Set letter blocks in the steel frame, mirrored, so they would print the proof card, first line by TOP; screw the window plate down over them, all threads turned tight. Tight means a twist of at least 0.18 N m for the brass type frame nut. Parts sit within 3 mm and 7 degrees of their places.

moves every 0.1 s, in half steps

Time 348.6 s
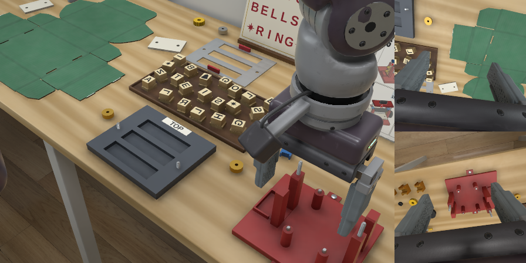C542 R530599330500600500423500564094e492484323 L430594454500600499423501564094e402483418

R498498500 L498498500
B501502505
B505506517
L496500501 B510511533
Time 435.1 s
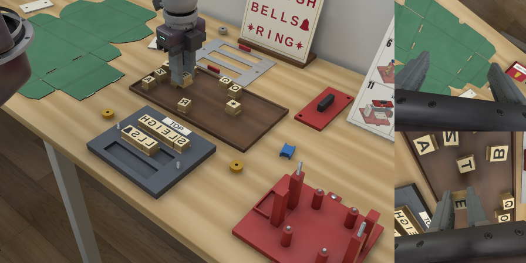C542 R490640450500600500566499575023e476519424 L373594482500600499404501529094e360484437

R495494478500404502500
R495494478500400500500
R495494478500398500500
R496494481500396500500
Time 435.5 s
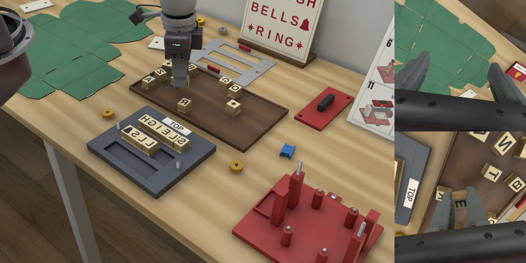C542 R490638445500600500497500600023e476517422 L373594482500600499404501529094e360485437

R496496479500396500500
R496496479500398500500
R496496479500398500500
R495496478500398502500
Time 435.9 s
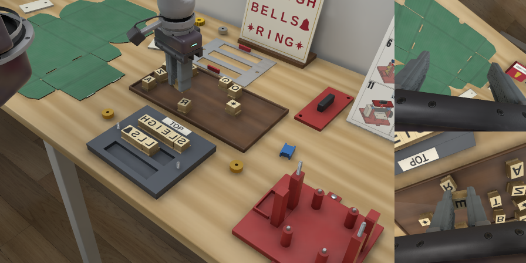C542 R489638441500600500427500569023e477515421 L373594482500600499404501529094e360485437

R495496478500396500500
R496496481500396500500
R494496480500396500500
R495496478500398500500
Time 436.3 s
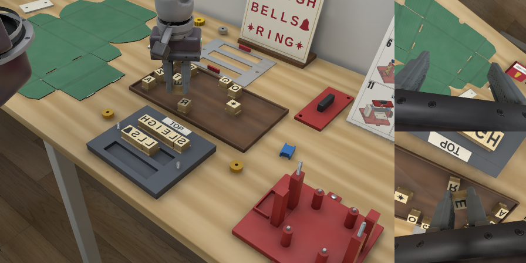C542 R488638437500600500400500497023e477514419 L373594482500600499404501529094e360485437

R497498477500398500500
R495498474500398500500
R494496470500404500500
R492496461500422500500
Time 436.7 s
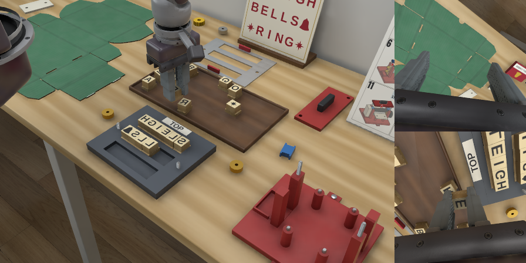C542 R487637431500600500430500429023e478512418 L373594482500600499404501529094e360485437

R490498451500444500500
R486498425500476500500
R483500400500506498500
R482502394508520493500
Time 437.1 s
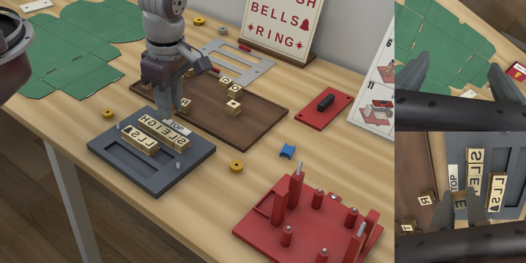C542 R485638416501600501447501415023e482511411 L373594482500600499404501529094e360485437

R485502400513524488500
R488504426512520490500
R492508453508514493500
R493518476503508497500
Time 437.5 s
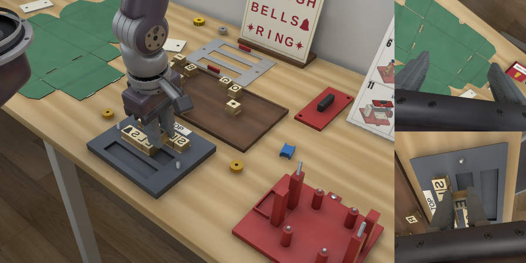C542 R483639399507599509436512424023e488514401 L373594482500600499404501529094e360485437

R498524491
R500516498500502498500
R498504500
Re530512523
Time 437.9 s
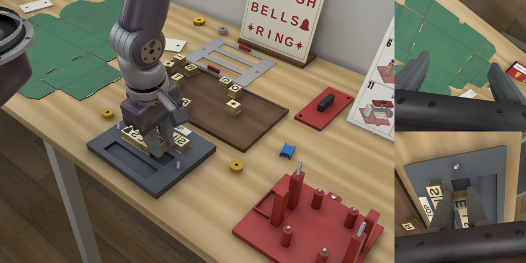C542 R483643398509599509434513426023e489518402 L373594482500600499404501529094e360485437

R498498498
R498500500502498500500
R496506501
R493510503502498500500
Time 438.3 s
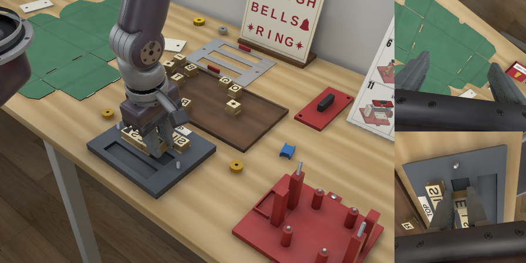C542 R482643398508599510435513425023e489519402 L373594482500600499404501529094e360485437

R493512503
R496510499
R498504498500500502500
R497502497
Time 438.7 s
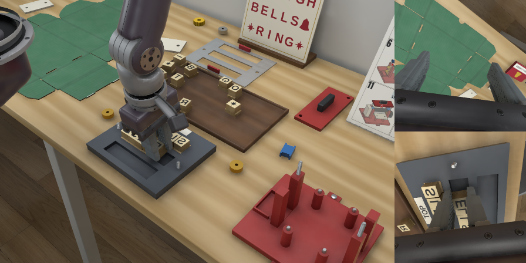C542 R482646399508599510435513425023e490521402 L373594482500600499404501529094e360485437

R498502498492500507500
R498502500487500512500
R500504502488500510500
R500506502492500507500
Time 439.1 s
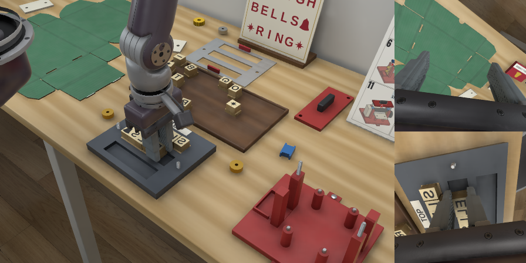C542 R481647399501600503435503424023e489521404 L373594482500600499404501529094e360485437

R498504502
R498502500
hold
R498500500
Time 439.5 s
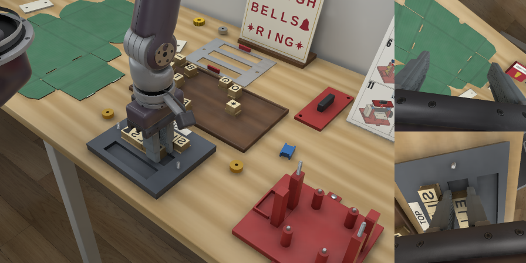C542 R481648399500600502435501424023e490522405 L373594482500600499404501529094e360485437

hold
hold
R498498498500500500510
R498498498500500500507
hold
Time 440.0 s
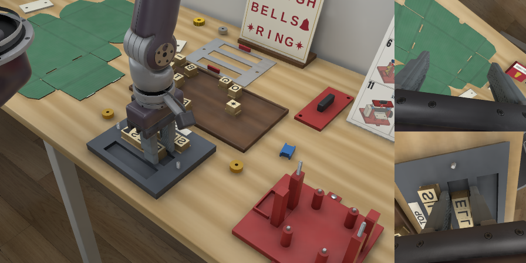C542 R481648399500600502435501424030e489522405 L373594482500600499404501529094e360485437

R498498500
R498496500
R498486500
R500474500
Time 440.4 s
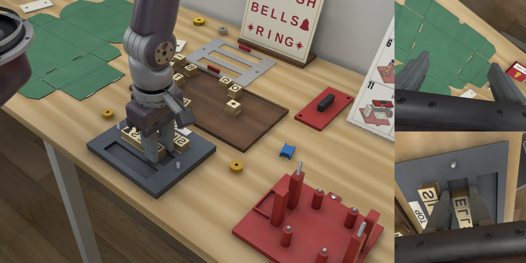C542 R481647399500600502435501424030e489521405 L373594482500600499404501529094e360485437

R502468511500496500500
R503472523498492500500
R509478551498486500500
R516486577498482500500
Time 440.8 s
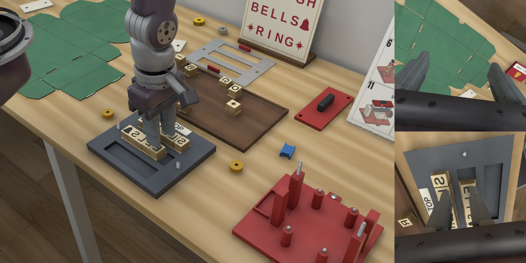C542 R482641405500600501439501420030e485514407 L373594482500600499404501529094e360485437

R521490599498480500500
R523492611500482500500
R523496618500494500500
R525498618500510500500
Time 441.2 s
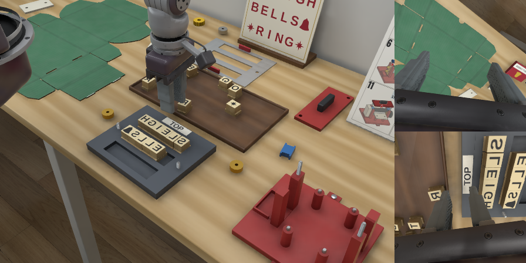C542 R487640430500600499448500414030e478514417 L373594482500600499404501529094e360485437

R523498618502524500500
R523500618502536500500
R522500613502540498500
R520500603502536498500
